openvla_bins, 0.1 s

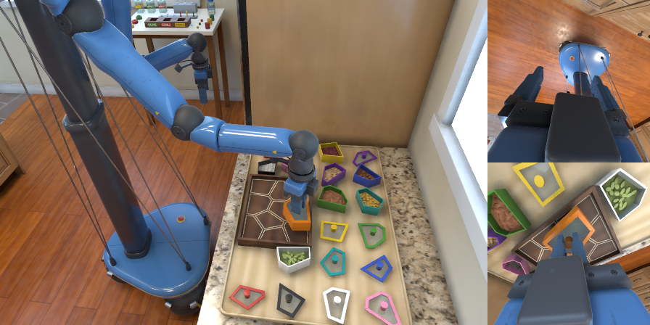R 154 123 1019, 5 74 67, -55 58 -60, 16. L -166 -290 1521, 5 74 67, 3 67 -74, 94. Base. Camera 882, -5 -74 -67

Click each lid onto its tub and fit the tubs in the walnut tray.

127 133 123 129 134 133 0 128 128 128 128 128 128 255 128 128 128
